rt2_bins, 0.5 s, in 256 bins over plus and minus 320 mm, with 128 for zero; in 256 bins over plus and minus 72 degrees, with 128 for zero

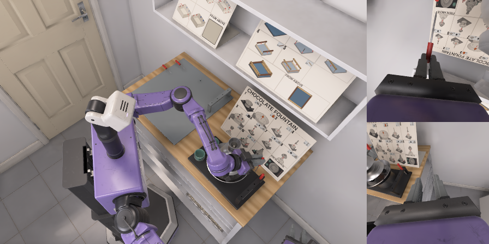R 660 -404 256, 55 64 -53, 76 -65 0, 31. L 611 -116 303, 92 5 -39, -10 99 -11, 12. Base. Camera 199 -490 1325, 12 52 -85, 98 -22 0

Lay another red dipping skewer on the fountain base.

0 128 128 128 128 128 128 170 128 119 100 136 119 127 255 128 128 128
